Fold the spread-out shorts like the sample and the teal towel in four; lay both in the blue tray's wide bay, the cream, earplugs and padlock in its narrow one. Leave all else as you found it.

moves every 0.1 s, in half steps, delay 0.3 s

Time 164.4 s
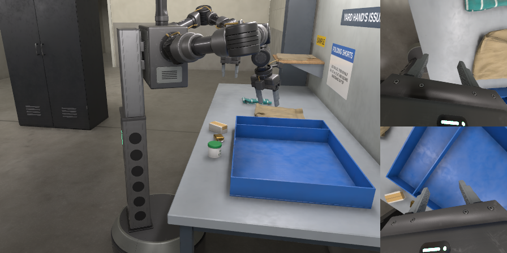C520 R583588560527595516564495423070e539518494 L563587711500600500587500451069e525498755

R515522591493484502500 L541524494501492496500
R512520588494484501500 L540522491501492496500
R509518586496482502500e568482585 L537520489501492496500
R510518584496482502500e561482587 L536520487501492496500
R511520586494482501500 L537520489501492496500
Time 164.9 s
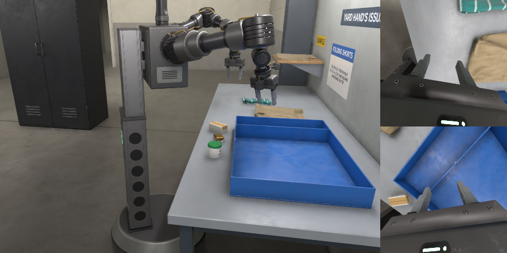C520 R586593582523596514574492434062e558512512 L573593709503600501590498457061e530502750

R513522587494484501500 L539522490501492496500
R512520588494484501500 L537522491501492496500
R513520587494482501500 L537520491501492496500
R511520586494482501500 L536520490501492496500
R511520586494484501500 L537520489501492496500
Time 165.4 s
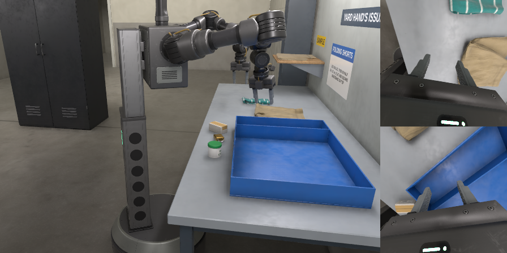C520 R589598603520597513584490446062e573510535 L582598706506600502593495464061e536507744

R511520586494484501500 L537522489501492496500
R512520588494482501500e520504597 L539522490501492496500
R511518586494482501500 L537520491501492496500
R511518586494484501500 L536520490501492496500
R510520587496484502500 L537520489501490496500
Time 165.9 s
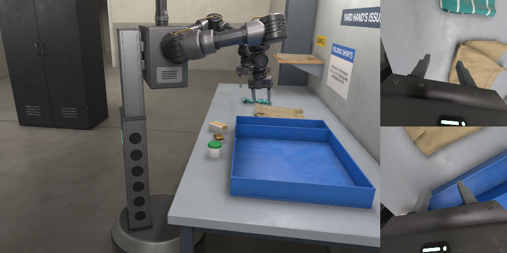C520 R592603623517598510590489458062e580512560 L591603704509600504595492470061e540512737

R513520587494482501500 L539520490501492496500
R513520584494482501500 L539520490501492496500
R511520586494484501500 L537520491501492496500
R511518580494486501500 L533520490501492496500
R506512553497490500500 L522512495
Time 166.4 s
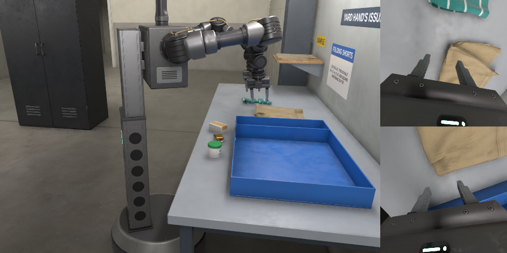C520 R595608644515599507596488473062e581516584 L600608701512599505597490477061e545517730

hold
hold
R500498497 L498498496
hold
hold
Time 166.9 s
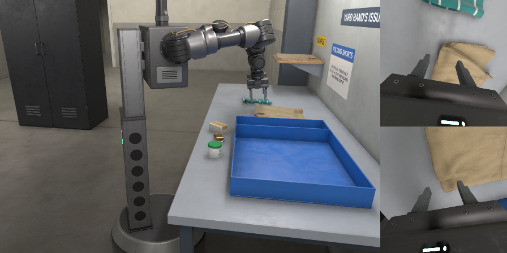C520 R596611656513599506597488480062e579518596 L605611700513599506597488480061e547520725

hold
L500500500
R500500500
hold
hold
